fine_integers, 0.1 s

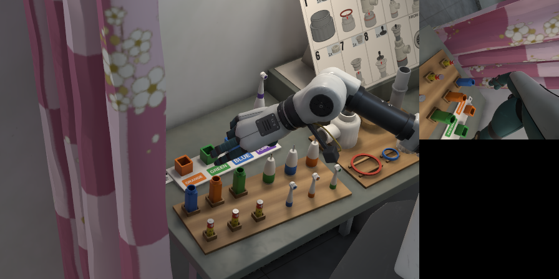R 468 -228 977, 51 -27 -82, 47 88 0, 96, tips 15 -12 123, 23 105 124, 6 106 125, -10 40 70, -21 38 62. Base. Camera -25 711 1930, 39 -64 -66, -84 -55 4
46818,-22823,97653,6181,24618,-1949,9600,1510,-1222,12301,2321,10534,12435,613,10622,12531,-972,3959,6981,-2124,3847,6212,0,0,0

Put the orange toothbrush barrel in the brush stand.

47059,-22392,97171,6178,24616,-1954,7913,1510,-32,12398,2322,9055,12528,612,9388,12531,-976,3970,6658,-2137,3880,5926,-8,-7,0
